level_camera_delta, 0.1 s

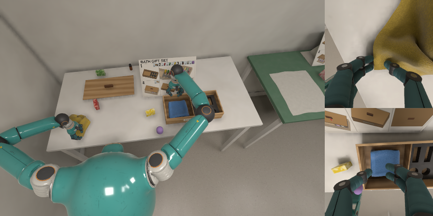R 70 927 649, 0 100 1, 99 0 12, 30, tips 0 -24 145, 12 23 147, -12 23 147. L -601 1082 420, 0 100 -1, 16 1 99, 23, tips 0 20 145, 12 -20 146, -12 -20 146. Base. Camera 1101, -1 86 50, 100 2 0

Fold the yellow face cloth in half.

R500500500500500500499t500500500i500500500m500500500 L501502502500500500493t500497500i500504500m500504500 B500500500
